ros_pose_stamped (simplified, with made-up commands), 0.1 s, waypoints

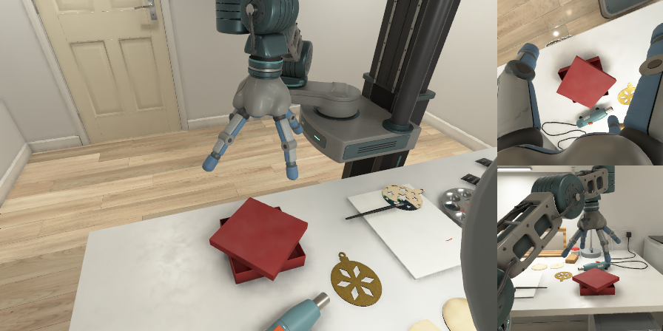R 449 319 962, 7 4 -100, -43 90 1, 160, tips 0 -93 158, 124 0 138, 0 93 158, -124 0 138. Camera 604 783 1287, -22 -77 -59, -96 28 -1
pose: {position: {x: 0.4491, y: 0.3193, z: 0.9620}, orientation: {x: -0.218, y: 0.975, z: 0.011, w: 0.039}}
gripper: {position: 0.1604}
thumb: {thumb_x: 0.0000, thumb_y: -0.0933, thumb_z: 0.1575}
index: {index_x: 0.1242, index_y: 0.0000, index_z: 0.1377}
middle: {middle_x: 0.0000, middle_y: 0.0932, middle_z: 0.1576}
ring: {ring_x: -0.1242, ring_y: 0.0000, ring_z: 0.1377}

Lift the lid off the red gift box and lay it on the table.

pose: {position: {x: 0.4536, y: 0.3701, z: 0.8920}, orientation: {x: -0.318, y: 0.946, z: 0.019, w: 0.060}}
thumb: {thumb_x: 0.0000, thumb_y: -0.0933, thumb_z: 0.1576}
index: {index_x: 0.1242, index_y: 0.0000, index_z: 0.1376}
middle: {middle_x: 0.0000, middle_y: 0.0931, middle_z: 0.1576}
ring: {ring_x: -0.1242, ring_y: 0.0000, ring_z: 0.1376}
